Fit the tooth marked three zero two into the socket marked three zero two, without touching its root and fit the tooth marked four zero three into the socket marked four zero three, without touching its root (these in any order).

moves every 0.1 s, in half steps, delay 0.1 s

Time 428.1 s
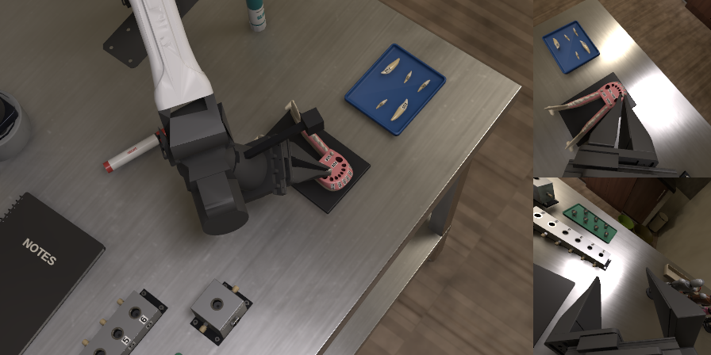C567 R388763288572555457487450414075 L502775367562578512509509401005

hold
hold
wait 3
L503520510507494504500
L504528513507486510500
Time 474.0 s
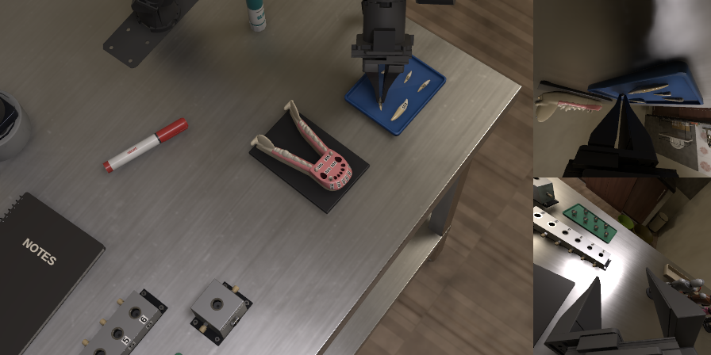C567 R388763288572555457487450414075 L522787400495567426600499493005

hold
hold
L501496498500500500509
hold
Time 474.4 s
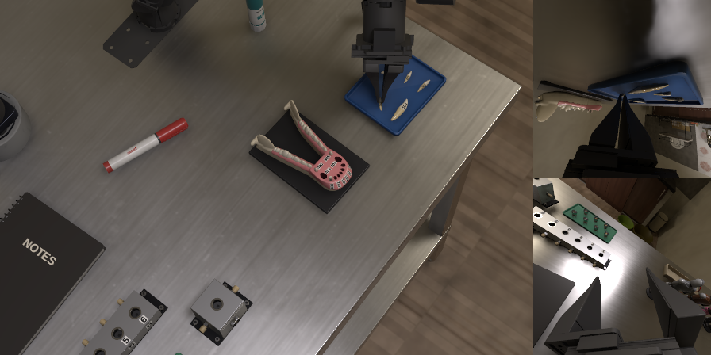C567 R388763288572555457487450414075 L522787400495567426600499493004

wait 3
L491470498504494507500
L482444497506486515500
L473416485508476527500
L471394471511466538500
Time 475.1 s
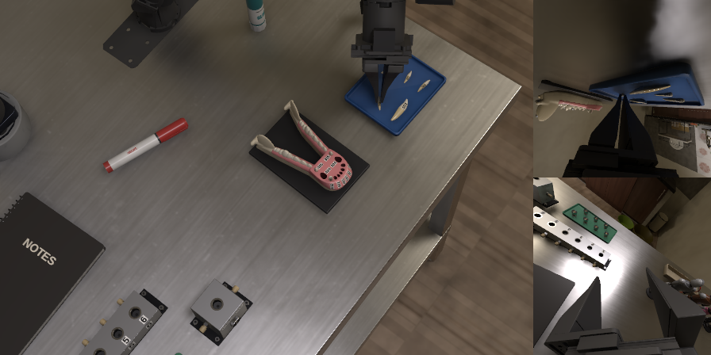C567 R388763288572555457487450414075 L520787400494568427600504495004

L472406462514456554500
L471436458520444573500
L468466463524436589500
L466486470527428598500
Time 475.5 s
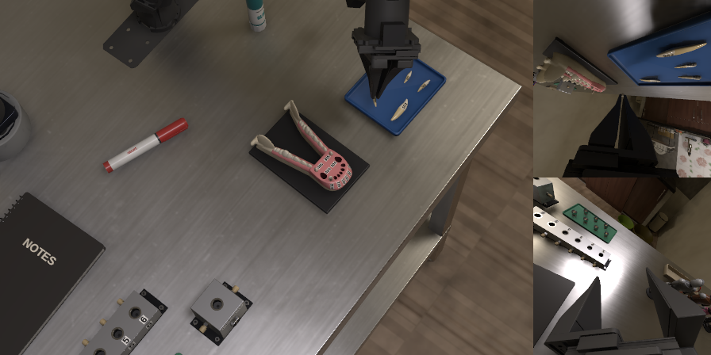C567 R388763288572555457487450414075 L519775395494568427598517508004

L467500472530426602500
L467498474532424601500
L471490473533422599500
L477486471536422594500
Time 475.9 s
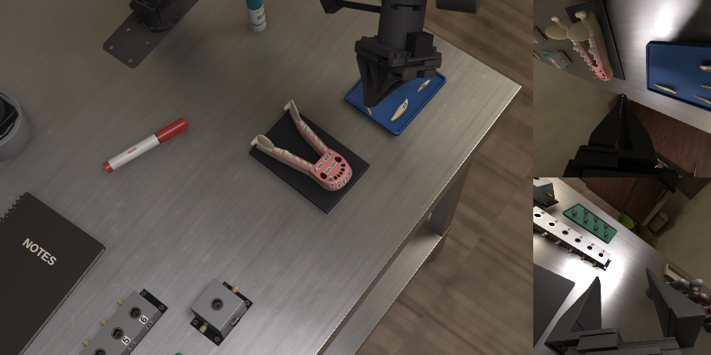C567 R388763288572555457487450414075 L516772390486570430574554540004

L479488471538422593500
L481492470540422593500
L481496470540422593500
L485498469542422592500
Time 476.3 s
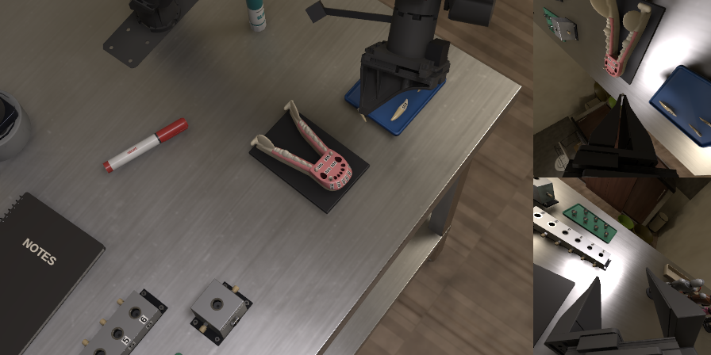C567 R388763288572555457487450414075 L514770386480572433533569565004

L487500469545420589500
L488502468547420588500
L483508470551420587500
L477512471551420589500
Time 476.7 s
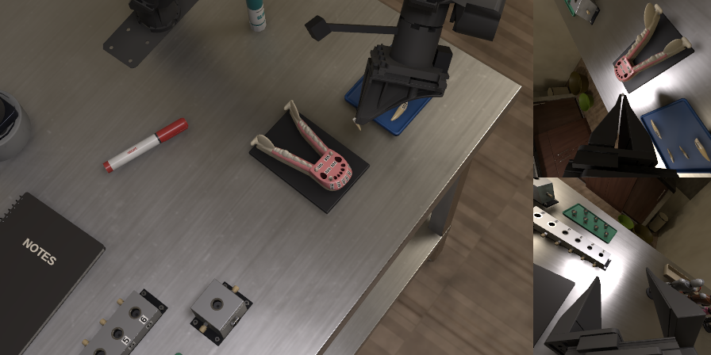C567 R388763288572555457487450414075 L513769382474573437484561578004

L477500471551418583500
L479488471550418577500
L477492471549422573500
L477496471547428568500
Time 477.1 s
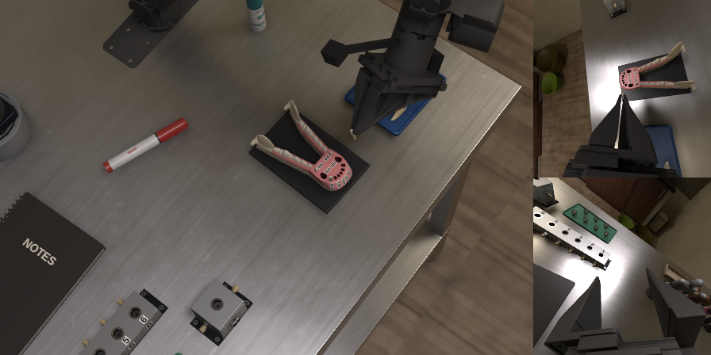C567 R388763288572555457487450414075 L511769378469574441442534574004

L482504468538442551500
L487518469529456535500
L486538475524470524500
L487554483520482517500
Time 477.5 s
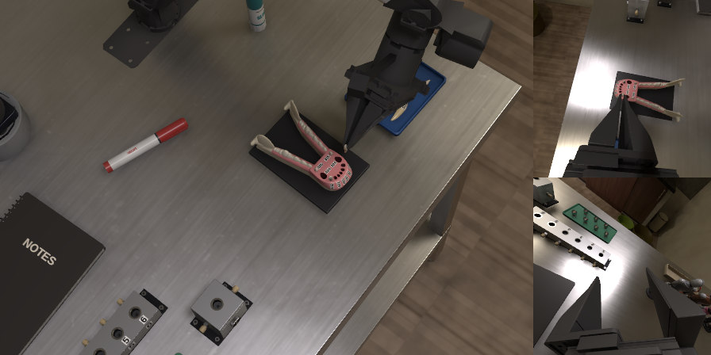C567 R388763288572555457487450414075 L508771374463574444420505560004

L493550490514490511500
hold
hold
hold
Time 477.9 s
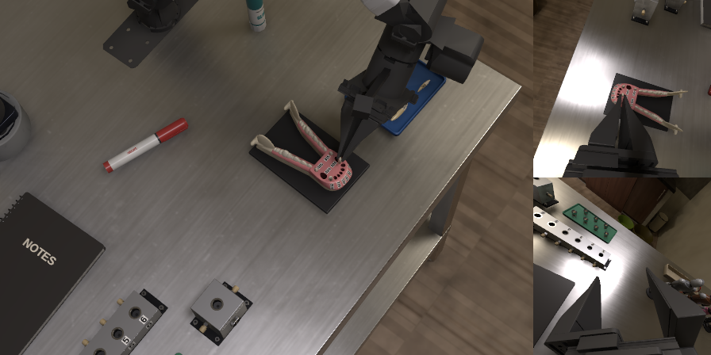C567 R388763288572555457487450414075 L507774372463575445417499556004

hold
hold
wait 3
L499518502499504504500
L505512503492508502500
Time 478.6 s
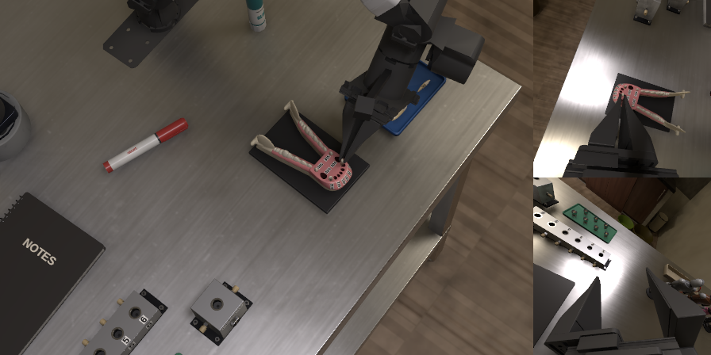C567 R388763288572555457487450414075 L507774372463575445417499555004

L507514502490510501500
L508512500490512501500
L508508498
L508506498
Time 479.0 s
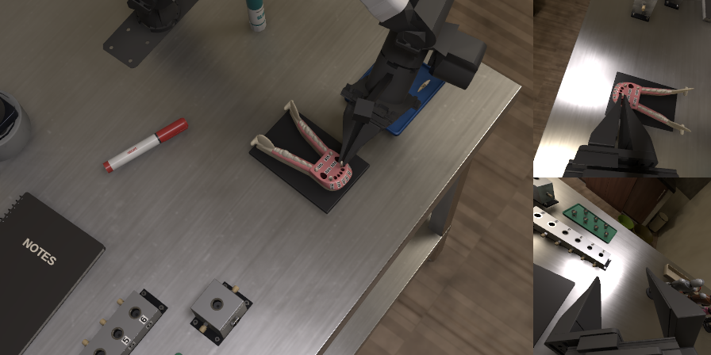C567 R388763288572555457487450414075 L508777372461574446419500559004

hold
L504504499495502504500
hold
hold
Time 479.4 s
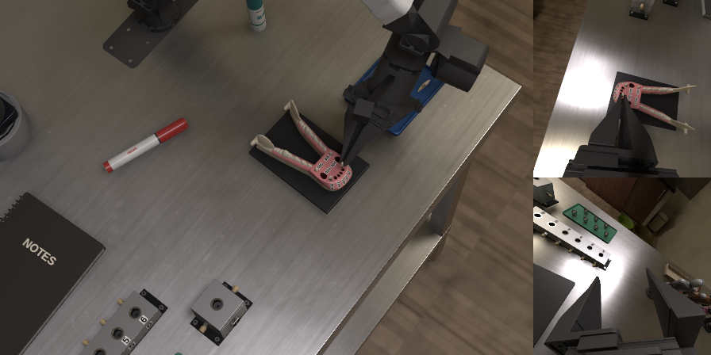C567 R388763288572555457487450414075 L508777372460574446420501560004

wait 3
L508502500499500498500
L509504502502500493500
hold
L509506502504500493500
hold
hold
L506514500501500498500
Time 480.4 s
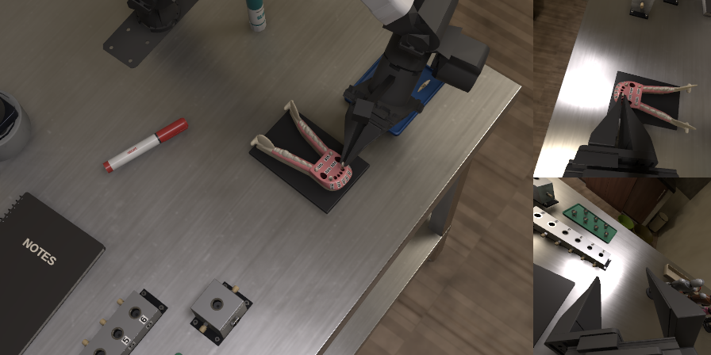C567 R388763288572555457487450414075 L508777372461575446420502560004

L504520499501500502500
L504524499501500504500
L504528499
L504530499
L504526499501500504500
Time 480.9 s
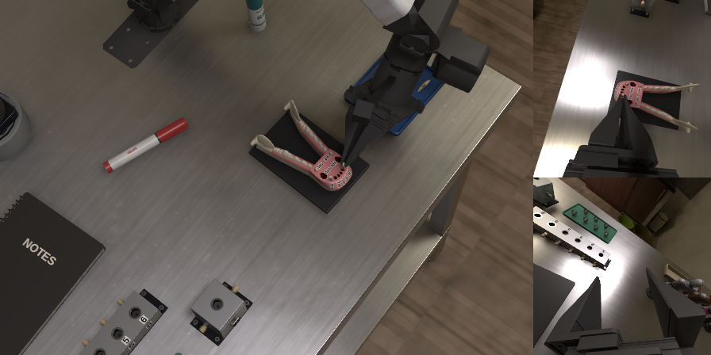C567 R388763288572555457487450414075 L508778372461575447420501560004

L504522499
hold
hold
hold
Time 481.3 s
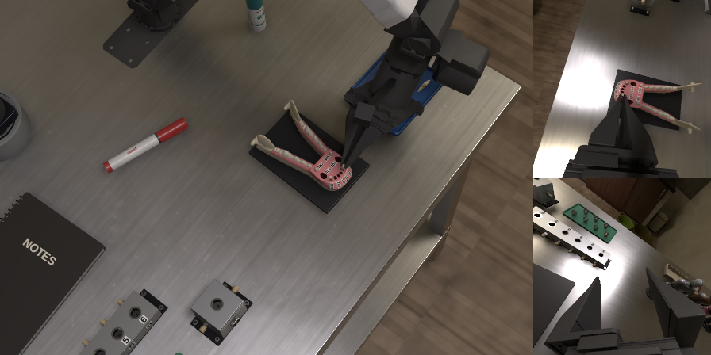C567 R388763288572555457487450414075 L508779372460575447420501560004

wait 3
L504512499501500502510
L504502499500500500500
L506486498499500496500
L508470498496500493500
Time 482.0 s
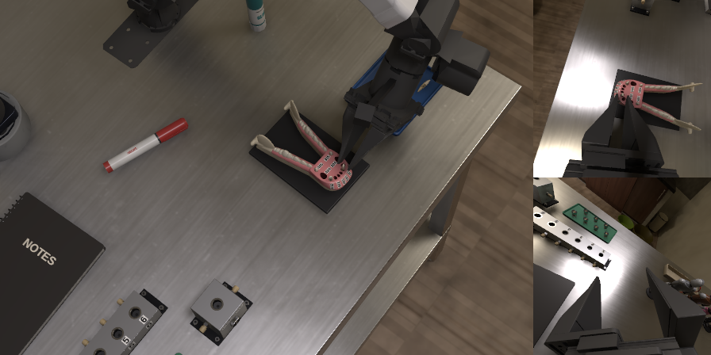C567 R388763288572555457487450414075 L508779372460575447420501561014

L505462490494498495500
L502460485493498498500
L494462481
L490466480
L487466479
L487464479
L489468483
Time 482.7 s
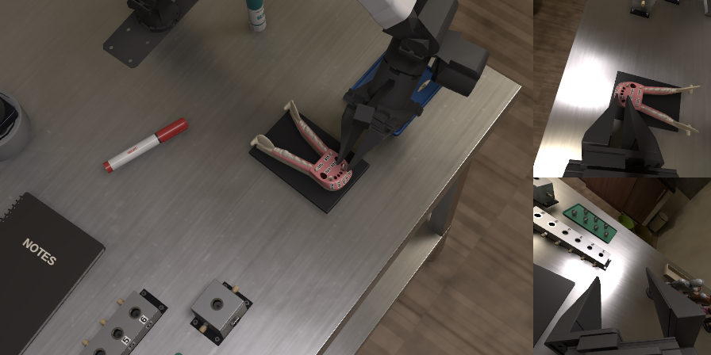C567 R388763288572555457487450414075 L507778371460575447420501561014

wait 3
L495478491493500498500
hold
hold
L496484495495500497492
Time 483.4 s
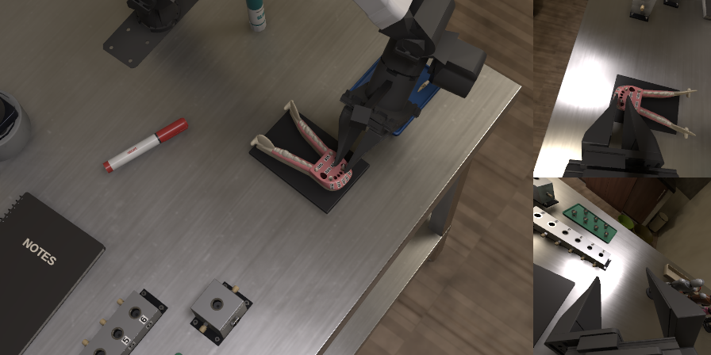C567 R388763288572555457487450414075 L506777370460575447420501560014

L499488496498500499500
L499490496
L497494497498500499497
L496518499502500501500
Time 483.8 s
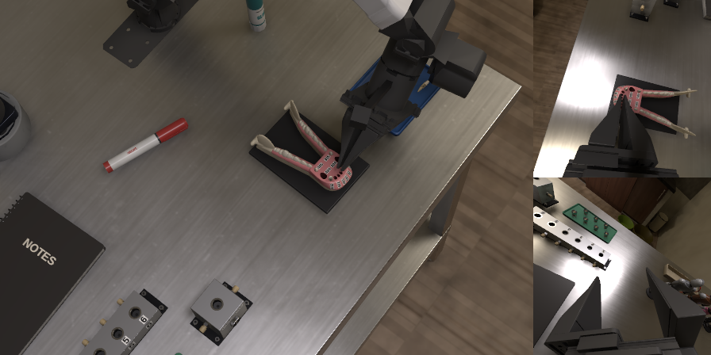C567 R388763288572555457487450414075 L506777370460575447420501560003

L492544502506502505500
L492558507509502504508
L489566512513502502500
L489572514516504504500
L491574517518504503500
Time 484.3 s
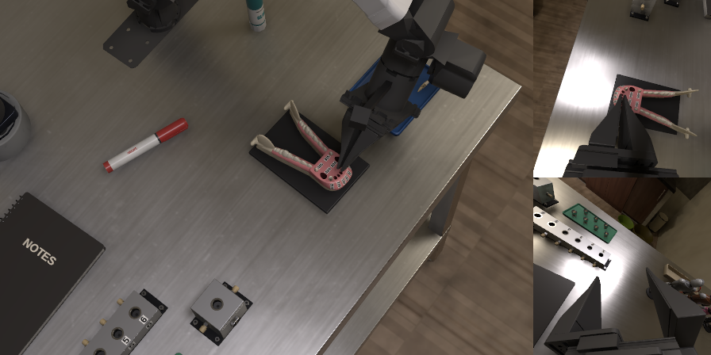C567 R388763288572555457487450414075 L506778370461575447420501560004

L492570517520504503500
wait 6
L497514505508502498500
L505474496498500494500
L505464494496500493500
hold
L507468496
hold
hold
hold
hold
L505480496498500494510
L503488497499500496500
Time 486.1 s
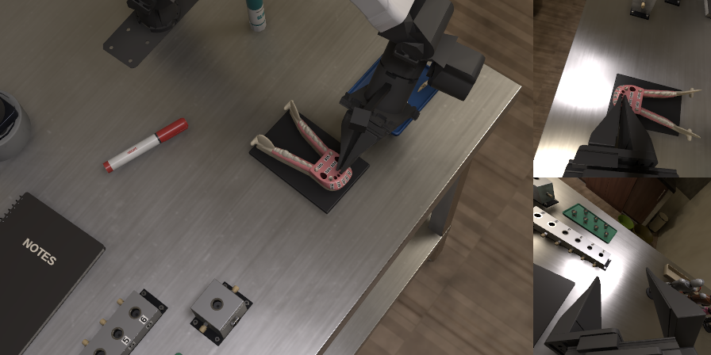C567 R388763288572555457487450414075 L506779370460574446420501560004

L503490497
L503488497
L503478497
L504466499
L502458499
L502448499499500496516
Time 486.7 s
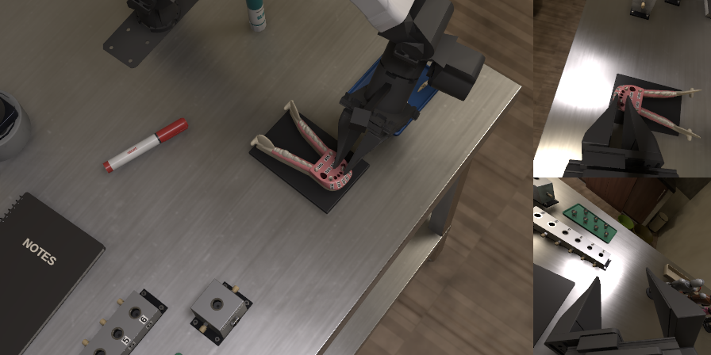C567 R388763288572555457487450414075 L506779370460574447420500560014

L504440507500502492500
L503432518
L496424530
L489420541
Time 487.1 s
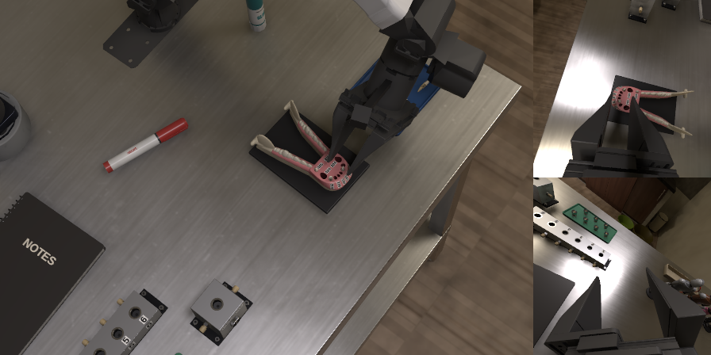C567 R388763288572555457487450414075 L506776371459574447420499560030

L494416543500502487500
L501418537500502485500
L502430529500502485500
L506442519
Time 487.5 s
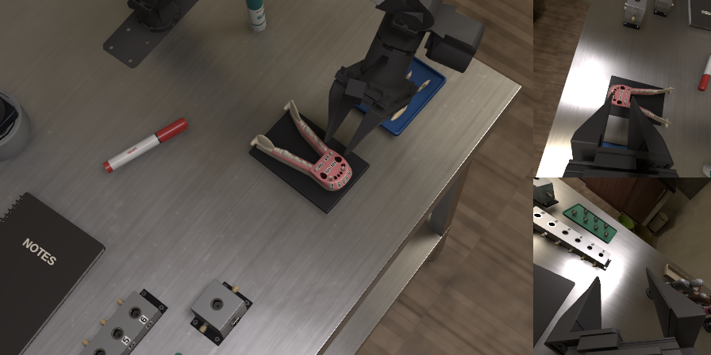C567 R388763288572555457487450414075 L505767375461575446420502560030

L506458513499502488500
L503468512
hold
hold
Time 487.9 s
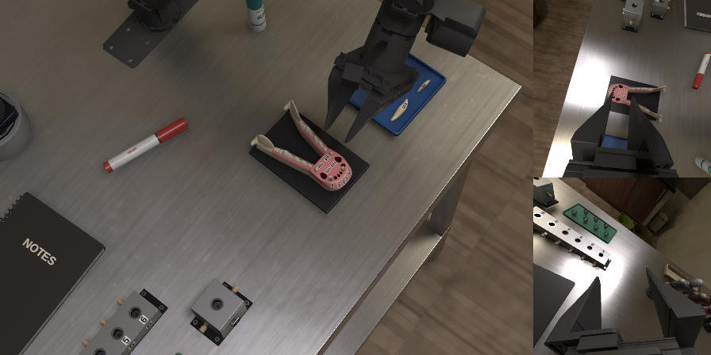C567 R388763288572555457487450414075 L505762376463575446420504560030

hold
hold
hold
hold
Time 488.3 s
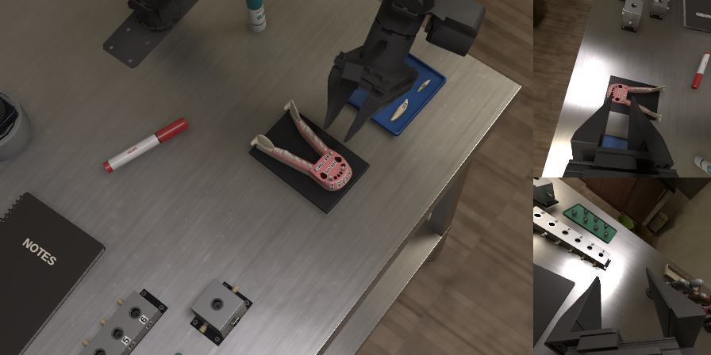C567 R388763288572555457487450414075 L505762376463575446420504560030

hold
hold
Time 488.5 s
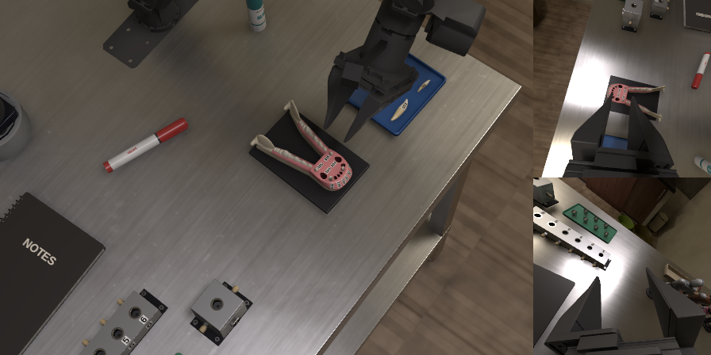C567 R388763288572555457487450414075 L505762376463575446420504560030

hold
hold
hold
hold
hold
hold
hold
hold
L504478507
done
